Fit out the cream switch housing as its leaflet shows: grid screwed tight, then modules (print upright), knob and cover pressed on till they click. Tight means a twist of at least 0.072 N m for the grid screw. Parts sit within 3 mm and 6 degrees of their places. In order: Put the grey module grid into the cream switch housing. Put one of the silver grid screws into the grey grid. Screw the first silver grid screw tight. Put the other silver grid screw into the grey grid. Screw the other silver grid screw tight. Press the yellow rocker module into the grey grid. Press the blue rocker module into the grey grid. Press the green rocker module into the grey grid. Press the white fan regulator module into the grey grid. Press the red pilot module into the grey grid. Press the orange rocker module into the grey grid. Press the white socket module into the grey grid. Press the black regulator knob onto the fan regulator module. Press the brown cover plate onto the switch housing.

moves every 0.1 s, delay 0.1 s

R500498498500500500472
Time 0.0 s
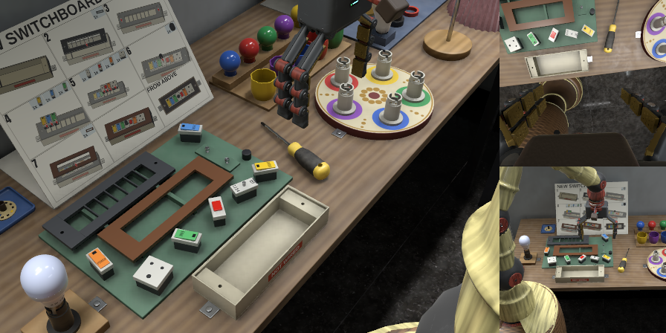C543 R526619411500600500570500571132e537487327

R493500498
R482502498
R467505499500499500500
R455506499
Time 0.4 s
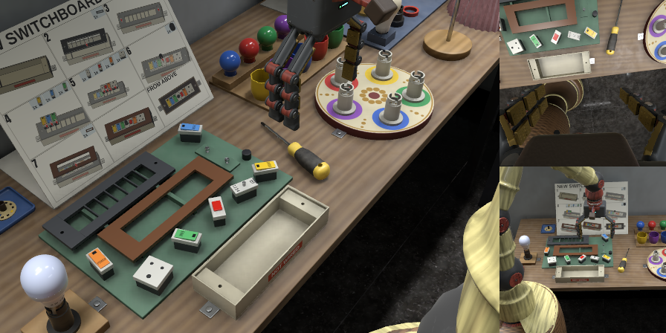C543 R521620411500600500570500571126e536488328

R448507499500498500500
R445508498
R445508498
R445508498501499501500
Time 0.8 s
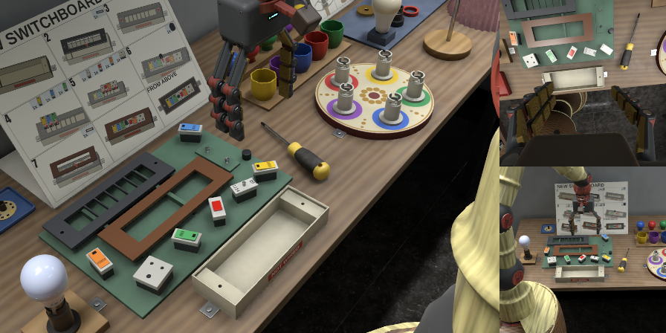C543 R499624411501600500569499572104e528490332

R445508499501498501500
R446509499500498501500
R445508499500498501500
R445508499
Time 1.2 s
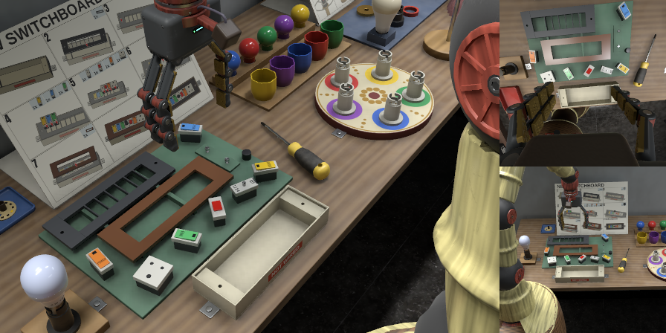C543 R477628412501600500567499574104e518495337

R445508499500498501500
R445508499
R446509500
R447511500501499502500
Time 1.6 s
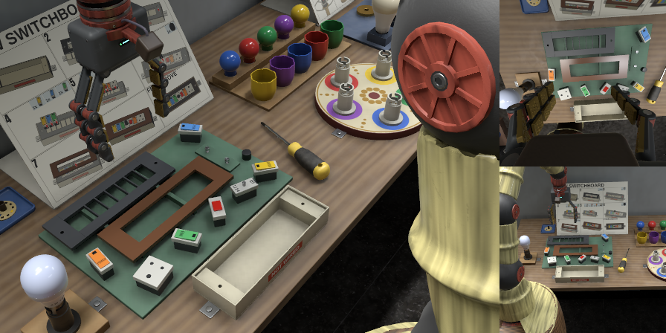C543 R453632412502600500566499575104e505501343

R450518500501498502500
R455525500500498501500
R465533500
R475537500
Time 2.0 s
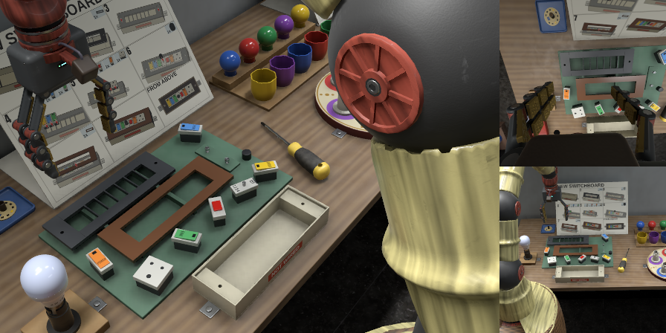C543 R433641412501600500564499577104e492510347

R485540500
R493542500
R498538500
R501531501
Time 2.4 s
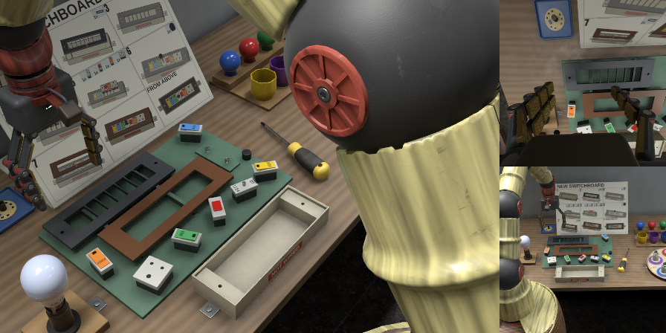C543 R427659412501600500564499577104e484521353

R502518501
hold
R502499500
hold
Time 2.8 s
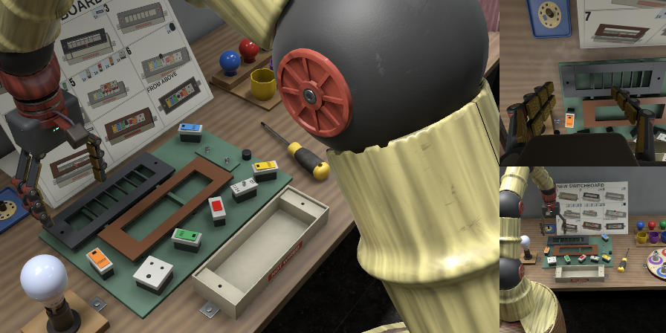C543 R427666412501600500564500577104e481526355

hold
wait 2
R502497500
hold
hold
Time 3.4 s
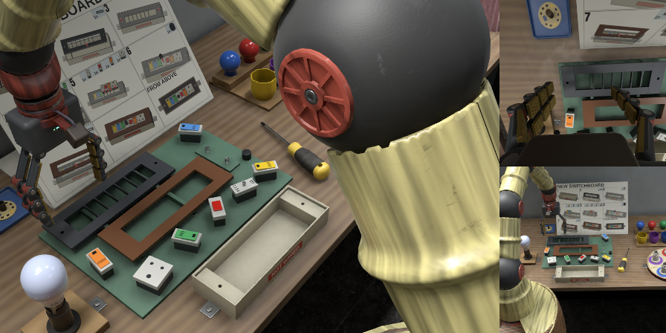C543 R427665412500600500564500577104e481526355

hold
R501500500
R501507500500499501500
R501515500
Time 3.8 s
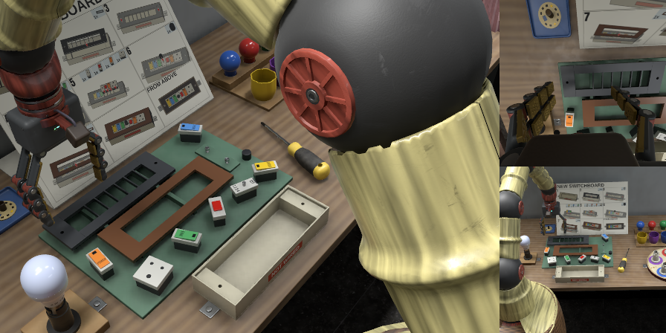C543 R427665412500600500564500577104e481526355

R501520500
R500520500
R500520500
R501517500
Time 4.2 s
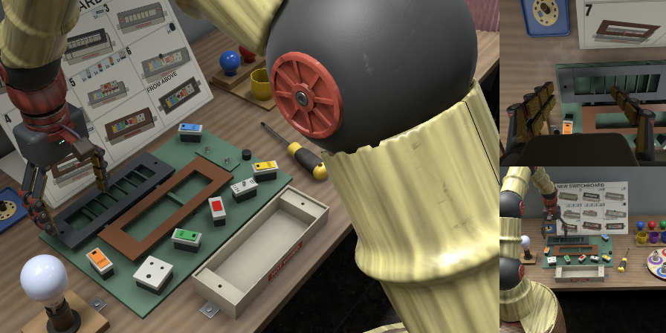C543 R427673412500600500564500577104e480531358

R502511499
R501504500
R501500500
hold
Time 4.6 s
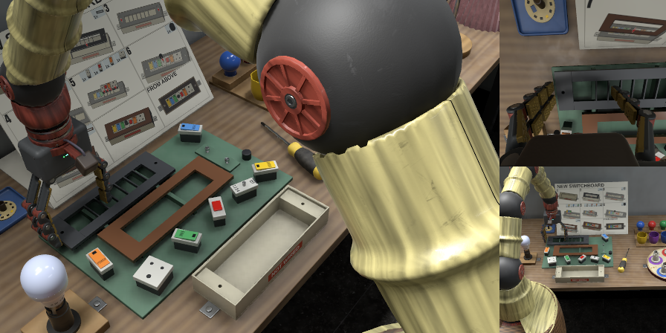C543 R426679413500600500564500577104e478534359

R502498499500500501489
R501498499
hold
hold
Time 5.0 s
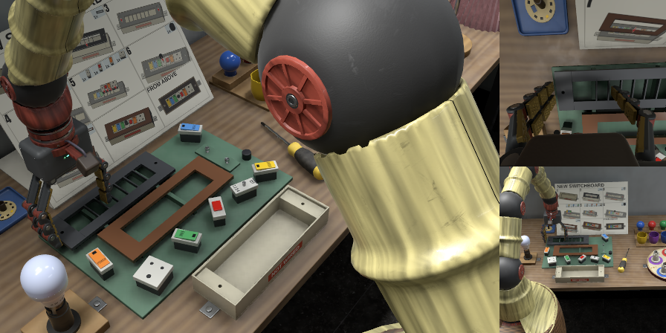C543 R427679412499600500564501577104e478534359

hold
hold
hold
R501498500500500500495
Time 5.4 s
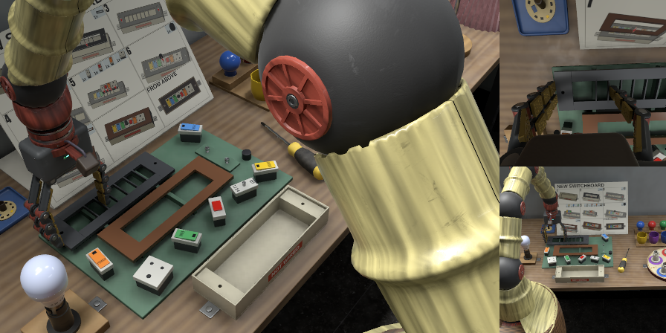C543 R426679412499600500564501577097e478534359

hold
hold
R502487500500501500500
R505477500500503500500
R511473500500510500500
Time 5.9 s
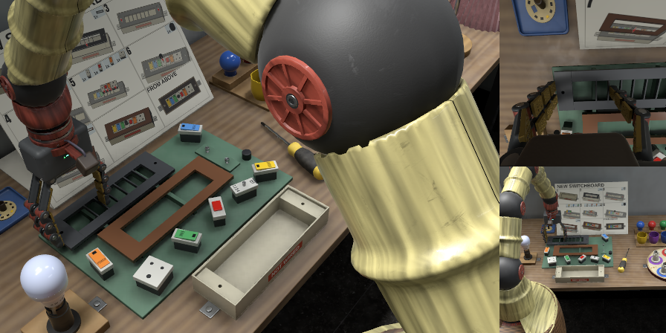C543 R427678412499600500564501577097e479533359

R521481499500519500500
R529489500500528500500
R534495500500534500500
R537498500499536499500
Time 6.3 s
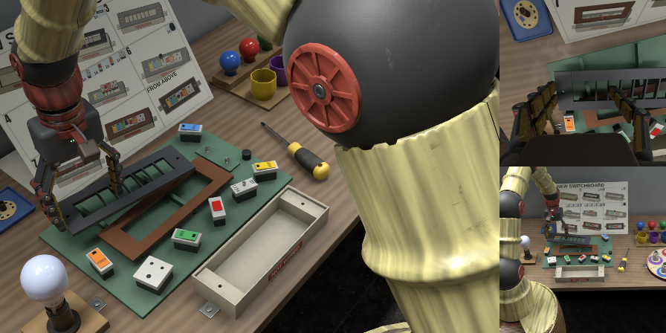C543 R434670412499600501581501558097e485526357

R538499500500537499500
R538499500500537499500
R537498499500537500500
R536497499500536500500
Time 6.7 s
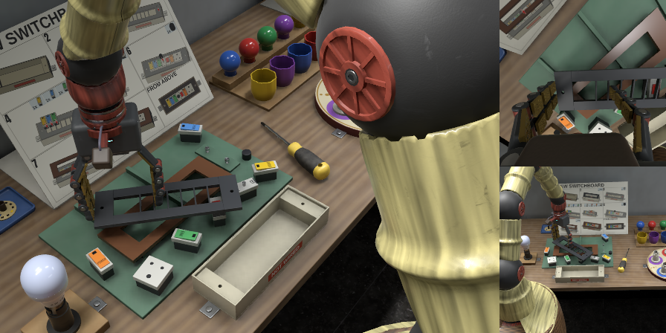C543 R449670412499600501600501509097e492521357

R537498499500536499500
R537498499499537499500
R537499499499537499500
R537499499500537499500
